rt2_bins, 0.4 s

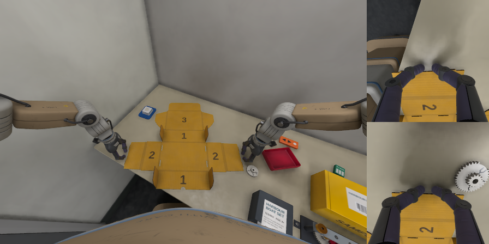R 383 -307 16, 0 9 -100, -100 2 0, 11, tips 0 -13 146, 0 14 146. L 394 303 16, 0 -9 -100, 100 -2 0, 12, tips 0 15 146, 0 -13 147. Base. Head 0 52. Camera 93 0 659, 62 0 -79, 0 -100 0

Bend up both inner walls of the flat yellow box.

0 128 135 130 130 128 128 232 128 128 128 128 128 128 129 121 130 126 128 128 230 128 128 128 128 128 128 128 128 128 128 128
